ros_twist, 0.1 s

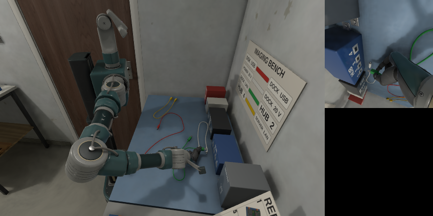R 443 -316 866, 71 70 -7, -2 -8 -100, 0, tips 18 35 124, 16 56 125, 7 45 63, -10 43 56, -22 42 51. Base. Camera 197 -812 1509, 10 80 -59, 99 -14 -1

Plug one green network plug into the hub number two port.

twist: {linear: {x: 0.000, y: 0.000, z: 0.000}, angular: {x: 0.00, y: 0.00, z: 0.00}}
gripper: {position: 0.000}
thumb: {thumb_x: -0.011, thumb_y: -0.057, thumb_z: 0.024}
index: {index_x: -0.010, index_y: 0.066, index_z: 0.028}
middle: {middle_x: 0.000, middle_y: 0.000, middle_z: 0.000}
ring: {ring_x: 0.000, ring_y: 0.000, ring_z: 0.000}
little: {little_x: 0.000, little_y: 0.000, little_z: 0.000}
cmd_vel: {linear: {x: 0.000, y: 0.000}, angular: {z: 0.00}}
